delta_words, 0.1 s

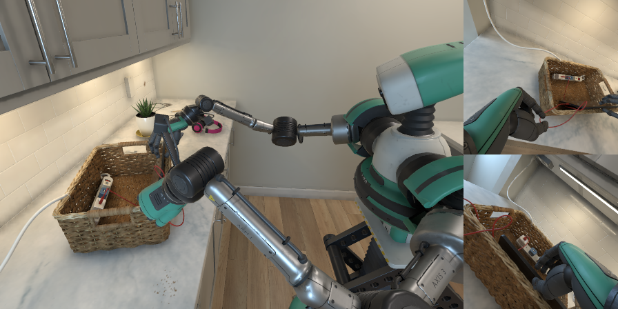R -230 408 773, -31 95 -9, -83 -31 -46, 16, tips 15 32 124, 21 63 126, 4 63 125, -12 63 122, -28 65 109. L -137 345 463, 5 57 82, 87 -43 25, 0, tips 15 -37 124, 16 -57 125, 6 -44 74, -10 -40 66, -21 -39 60. Base. Camera 1494, 0 47 88, 100 -1 0

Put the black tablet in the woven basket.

R up 5 close 2t500501499i500500500m500500500r500499500l500500500 L right 0 open 1t500500500i500500500m500500499r500500499l500500500 B500500500
